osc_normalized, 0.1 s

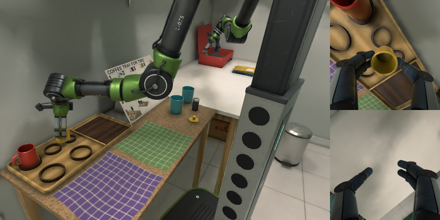R 501 -679 250, 19 -22 -96, -38 -92 14, 56, tips 0 -37 145, 12 36 147, -12 36 147. L 520 464 88, 7 12 -99, 86 -52 0, 44, tips 0 31 145, 12 -30 146, -12 -31 147. Base. Camera -248 739 592, 56 -68 -47, -76 -65 5

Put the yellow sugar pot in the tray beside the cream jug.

[0.000, 0.000, 0.000, 0.000, 0.000, 0.000, 0.11, 0.000, 0.000, 0.000, 0.000, 0.000, 0.000, 0.000, 0.000, 0.000, 0.023, 0.064, -0.021, -0.003, 0.002, 0.025, 0.54, 0.000, 0.000, 0.000, 0.000, 0.000, 0.000, 0.000, 0.000, 0.000, 0.000, 0.000, 0.000]
